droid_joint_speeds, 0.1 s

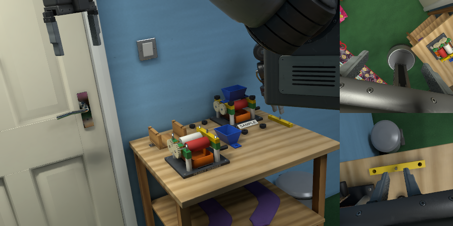R joints 75 71 -122 90 -56 -15 52, 318 -624 65, -15 -24 -96, -86 52 0, 30. L joints 136 19 -129 88 -71 44 152, 555 225 518, 0 0 -100, 0 -100 0, 110. Torso joints 880. Base. Camera -55 778 611, 53 -78 -34, -84 -52 -12

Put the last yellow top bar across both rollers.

[-0.05, -0.01, -0.01, -0.06, 0.07, 0.02, -0.05, 0.73, 0.00, 0.00, 0.01, 0.01, 0.00, 0.00, 0.01, 0.00, 0.000, 0.000, 0.000, 0.00]
